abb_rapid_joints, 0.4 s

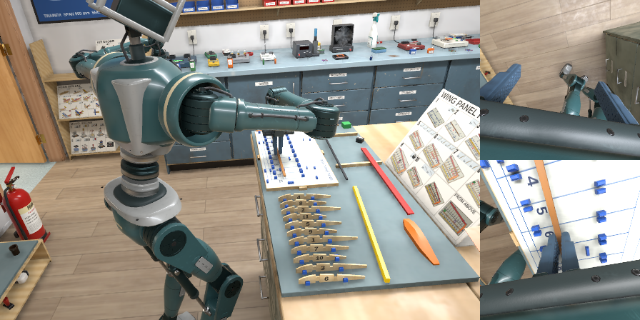R joints 77 38 -89 105 -102 86 17, 433 -136 48, 0 0 -100, 76 -65 0, 7. L joints 91 93 -79 116 -86 100 -134, 332 445 193, 0 1 -100, 40 -92 -1, 110. Torso joints 427. Base. Camera -388 -870 637, 57 66 -49, 73 -68 -6
T_ROB_R: MoveAbsJ [76.8,38.1,-89.2,104.9,-101.7,85.5,17.5], vmax, fine, tool0;
T_ROB_R: g_MoveTo 6.8;
T_ROB_L: MoveAbsJ [90.7,93.1,-79.3,115.5,-85.6,100.4,-133.8], vmax, fine, tool0;
T_ROB_L: g_MoveTo 110.0;
Set_torso [427.1];
Set_base [0.0,0.0,0.0];

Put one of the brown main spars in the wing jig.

T_ROB_R: MoveAbsJ [75.9,37.9,-89.7,104.5,-102.7,84.6,17.5], vmax, fine, tool0;
T_ROB_R: g_MoveTo 0.3;
Set_base [-0.1,0.1,0.0];
